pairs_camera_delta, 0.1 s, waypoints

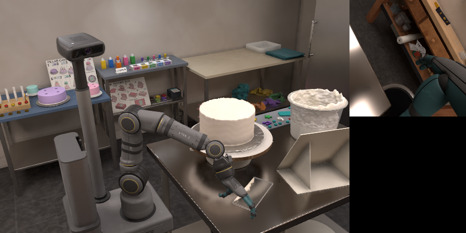R 212 314 1153, -5 92 39, 69 31 -66, 81, tips 13 -32 89, 18 110 90, 3 111 91. Base. Camera 895, -4 -91 -42

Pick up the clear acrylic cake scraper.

position x=+57 y=-18 z=+152 rotation rx=+1.4 ry=-6.6 rz=-8.8 thumb thumb_x=+0 thumb_y=+0 thumb_z=+0 middle middle_x=+0 middle_y=+0 middle_z=+0 | base forward=+0 left=+0 turn_left=+0.0
